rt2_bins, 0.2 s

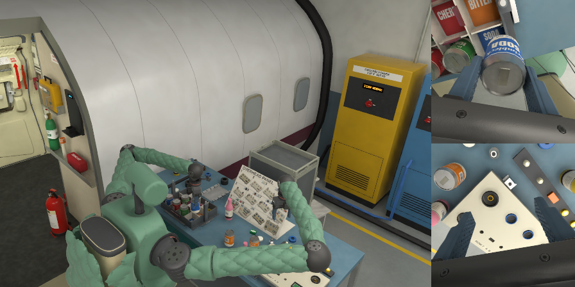R 737 -290 240, 0 0 -100, 87 -49 0, 76. L 545 180 179, 0 0 -100, -50 -87 0, 51. Base. Camera -603 -1103 1447, 63 62 -46, 71 -70 3

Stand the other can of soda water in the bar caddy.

0 128 128 128 128 128 128 79 125 144 128 128 128 128 154 128 128 128
